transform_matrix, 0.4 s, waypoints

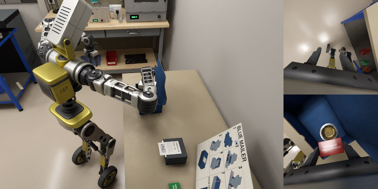R 329 -357 125, 9 -4 -100, 40 -91 7, 74. L 354 205 151, 0 0 -100, 1 -100 0, 60. Base. Camera -388 -842 945, 59 44 -68, 60 -80 0
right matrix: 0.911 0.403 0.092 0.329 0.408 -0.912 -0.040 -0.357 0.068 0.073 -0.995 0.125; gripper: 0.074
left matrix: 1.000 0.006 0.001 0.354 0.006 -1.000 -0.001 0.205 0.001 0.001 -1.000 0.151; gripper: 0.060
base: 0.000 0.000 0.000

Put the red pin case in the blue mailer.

right matrix: 0.710 0.704 -0.001 0.427 0.704 -0.710 0.003 -0.271 0.001 -0.002 -1.000 0.130; gripper: 0.067
left matrix: 1.000 0.006 0.000 0.354 0.006 -1.000 -0.002 0.205 0.000 0.002 -1.000 0.150
